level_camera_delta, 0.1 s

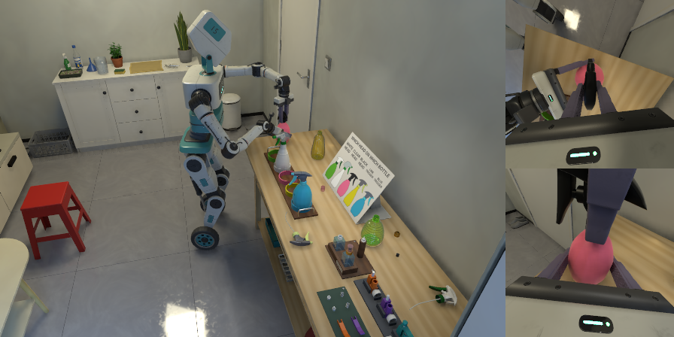R 188 1184 2106, 57 56 60, 73 0 -69, 86. L 178 1080 2095, 1 100 0, 77 -1 64, 31. Base. Camera 1239, -1 57 82, 100 2 0

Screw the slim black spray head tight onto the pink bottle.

R500501500499498500495 L500500501500501500510 B500500500
